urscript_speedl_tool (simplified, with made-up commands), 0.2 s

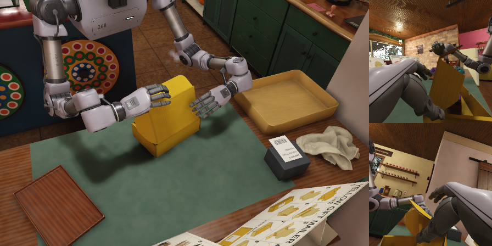R -70 653 745, 56 56 60, 66 -75 9, 85, tips 15 -4 125, 25 97 126, 5 97 125, -15 97 122, -38 93 108. L 89 754 827, -77 62 -15, 30 55 78, 84, tips 15 3 124, 25 -97 126, 5 -96 125, -15 -97 122, -38 -95 107. Base. Camera 888, 4 72 69, 100 -5 0

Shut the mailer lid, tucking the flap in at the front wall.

right: speedl(in_tool([0.019, -0.066, -0.101, 0.00, 0.00, 0.00]), a=5)
right: rq_move(29)
right: set_thumb([0.000, 0.000, 0.000])
right: set_index([0.000, 0.000, 0.000])
right: set_middle([0.000, 0.000, 0.000])
right: set_ring([0.000, 0.000, 0.000])
right: set_little([0.000, 0.000, 0.000])
left: speedl(in_tool([0.074, -0.048, -0.111, 0.34, -0.26, 0.32]), a=5)
left: rq_move(51)
left: set_thumb([0.000, -0.010, 0.000])
left: set_index([0.000, 0.015, 0.000])
left: set_middle([0.000, 0.010, 0.000])
left: set_ring([0.000, 0.015, 0.000])
left: set_little([0.005, 0.005, 0.000])
set_base([0.000, 0.000, 0.00])
